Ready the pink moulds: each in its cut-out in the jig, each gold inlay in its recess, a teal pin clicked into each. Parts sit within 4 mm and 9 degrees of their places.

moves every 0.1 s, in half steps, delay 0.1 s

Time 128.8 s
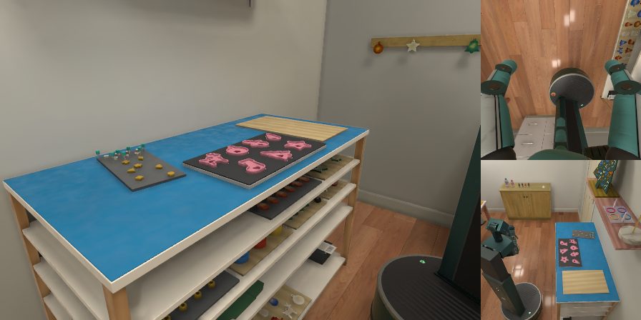C520 R644562347500600500463500593148t500416652i573542653m427542653e658552404

R498500501 B483498548
B485499542
B487499536
R497500500 B490499529
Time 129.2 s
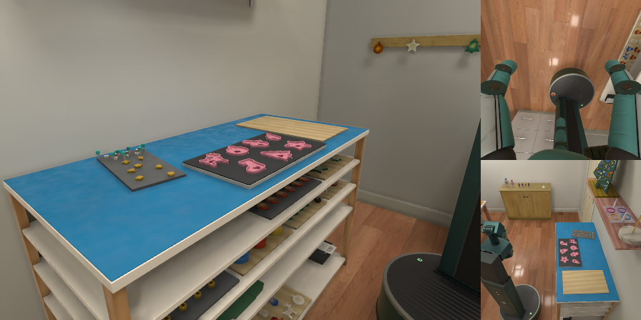C520 R668562344500600500450500587148t500416652i573542653m427542653e673552403

B492499522
R497500500 B495499515
R497500500500502500500
B503499502
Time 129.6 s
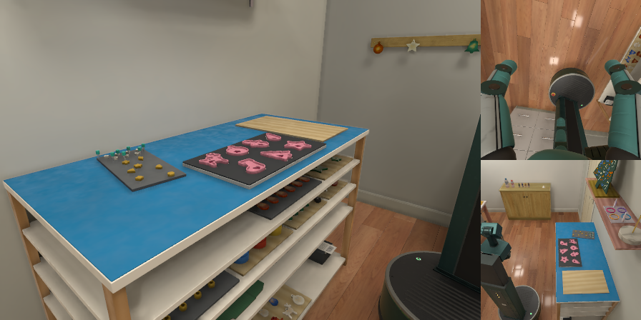C520 R677562344500600500445500584148t500416652i573542653m427542653e678552403

B508499501
B515499502
B523499504
B530499506
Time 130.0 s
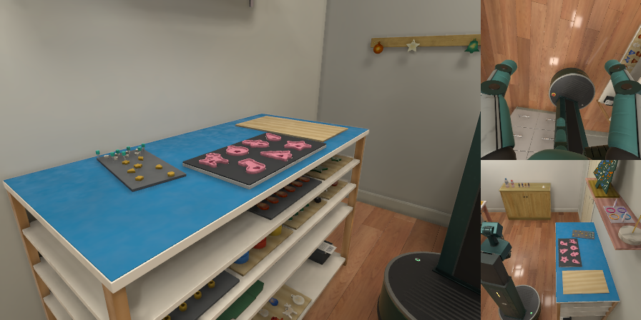C520 R673562342500600500446500584148t500416652i573542653m427542653e672552399

B536500508
B542500508
B547500507
B552500506
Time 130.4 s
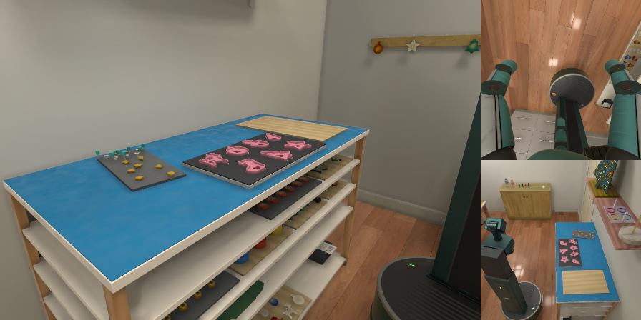C520 R660562332500600500446500584148t500416652i573542653m427542653e658552388

R497500500 B557501506
B561501506
B565501505
B568501504
